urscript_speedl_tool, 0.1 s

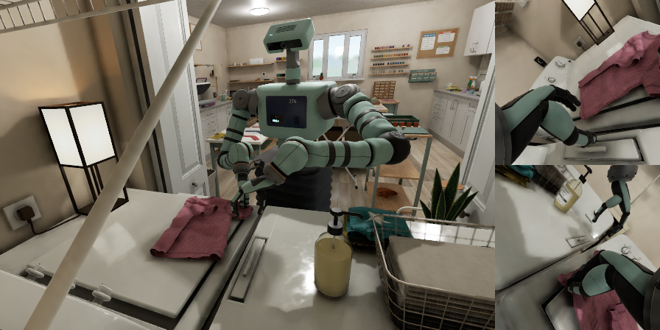R -30 436 758, -1 99 -15, -4 -15 -99, 0, tips 11 32 105, 18 38 104, 2 40 106. L -17 354 579, -16 99 -3, 97 17 17, 53, tips 13 -7 104, 18 -72 105, 4 -72 105. Base. Camera 470, -2 35 94, 100 6 0

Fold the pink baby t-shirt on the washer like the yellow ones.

speedl(in_tool([-0.022, 0.010, -0.063, 0.00, 0.00, 0.00]), a=5) # right
rq_move(255) # right
set_thumb([0.000, -0.040, 0.020]) # right
set_index([0.009, 0.031, 0.020]) # right
set_middle([-0.010, 0.010, 0.010]) # right
speedl(in_tool([0.000, 0.000, 0.000, 0.00, 0.00, 0.00]), a=5) # left
rq_move(89) # left
set_thumb([0.000, 0.000, 0.000]) # left
set_index([0.000, 0.000, 0.000]) # left
set_middle([0.000, 0.000, 0.000]) # left
set_base([0.000, 0.000, 0.00])
